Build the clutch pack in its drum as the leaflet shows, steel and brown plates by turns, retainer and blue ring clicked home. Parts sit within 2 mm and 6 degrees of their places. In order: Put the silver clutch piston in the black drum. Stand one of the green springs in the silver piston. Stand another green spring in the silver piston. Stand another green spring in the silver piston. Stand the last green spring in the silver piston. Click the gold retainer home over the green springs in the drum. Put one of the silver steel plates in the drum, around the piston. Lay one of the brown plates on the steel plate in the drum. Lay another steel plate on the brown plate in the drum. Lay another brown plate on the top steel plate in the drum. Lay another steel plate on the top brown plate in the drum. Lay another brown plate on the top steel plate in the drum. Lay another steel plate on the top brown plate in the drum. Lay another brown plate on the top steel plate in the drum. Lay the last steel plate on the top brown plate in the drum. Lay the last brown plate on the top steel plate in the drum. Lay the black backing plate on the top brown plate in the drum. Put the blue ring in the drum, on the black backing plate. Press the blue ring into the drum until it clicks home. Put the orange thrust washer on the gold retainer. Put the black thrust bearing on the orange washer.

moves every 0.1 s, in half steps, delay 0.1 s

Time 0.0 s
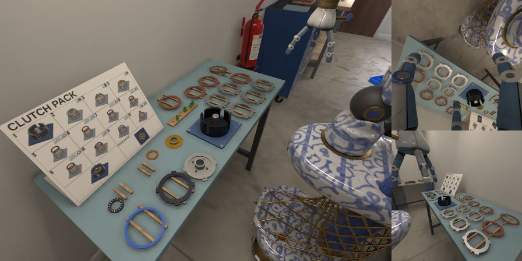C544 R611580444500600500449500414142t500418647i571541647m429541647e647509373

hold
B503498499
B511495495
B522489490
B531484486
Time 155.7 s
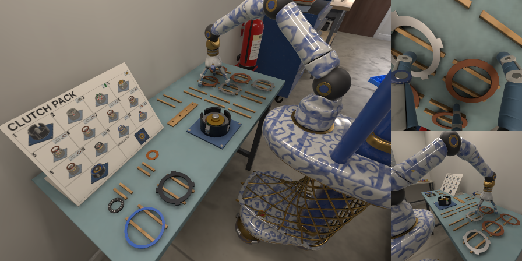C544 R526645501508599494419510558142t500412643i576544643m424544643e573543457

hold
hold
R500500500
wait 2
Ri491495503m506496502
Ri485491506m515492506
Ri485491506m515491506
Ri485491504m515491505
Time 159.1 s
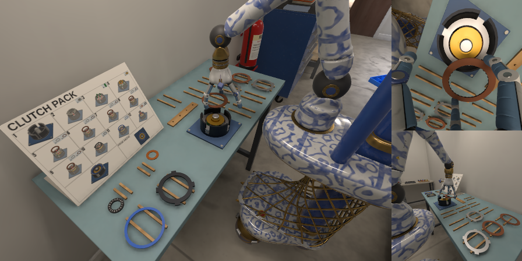C544 R526624419508600495419509558134t500412644i559530650m438531650e587514416

R501518422
R499520448
R500514474e494504503
R499504490e501502506
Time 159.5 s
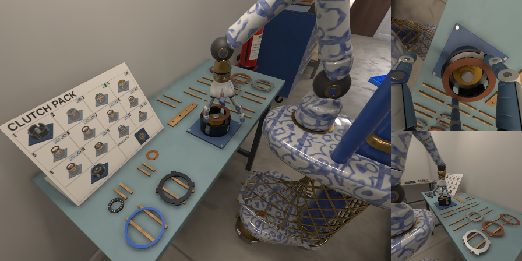C544 R526627407508600495419510558134t500412644i560530650m438531650e585515414

Re502500504
hold
hold
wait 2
R502502500500500502500
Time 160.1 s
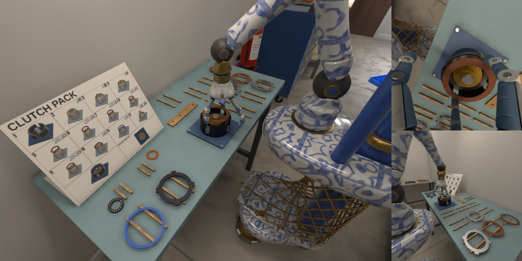C544 R526627407508600494419510558134t500412644i560530650m438531650e585515414

R502504500502500502500
R502506500502500502500
R500512500
R500522500
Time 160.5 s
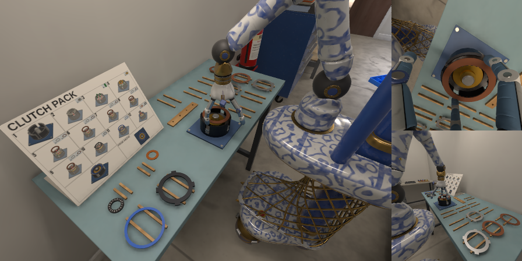C544 R526629407507600495419508558134t500412644i560530650m438531650e584515414

R500530500
R500526500
R500516500
hold
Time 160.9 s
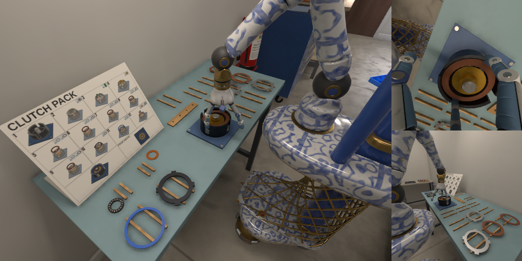C544 R526634406507600495419508558133t500412644i559530650m437530650e581517415

hold
hold
R500502502i492499501m508499502
Ri500501500m500501500
Rt500499500i501501500m499501500
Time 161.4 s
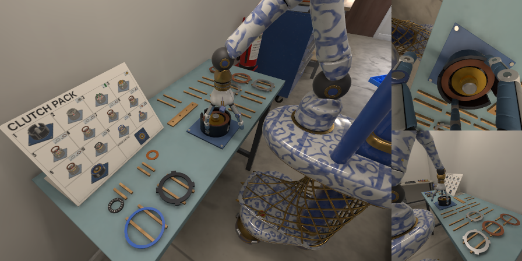C544 R526634407506600495419508558134t500412644i560530649m437530650e581517415

R498498500t500498499i501501500m499501500
R498494500t500497499i501502500m498502500
R500488500t500497499i502503501m498502500
R500468500t500496498i512511496m490510495
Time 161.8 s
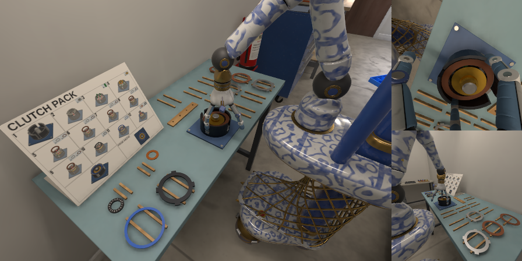C544 R526634407507600495419508558138t500410643i562530649m435531650e582516415

R500450502t500501500i515514494m488512493
R503452514500504500500i516515491m489511493
R511466531500508500500t500504501i507507495m495506496
R517480559500516498500i501501499m499502499
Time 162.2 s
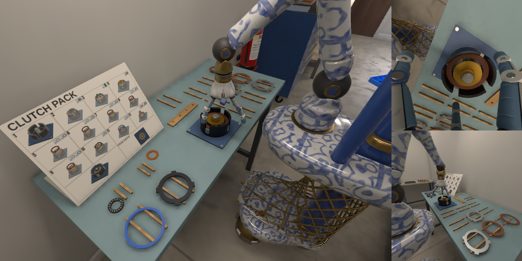C544 R527625409506600495420508559142t500410642i577544643m424542643e588513413

R525490584500524498500t500502501
R531496598500530498500i498499501
R533500603500532498500
R533502605500532500500
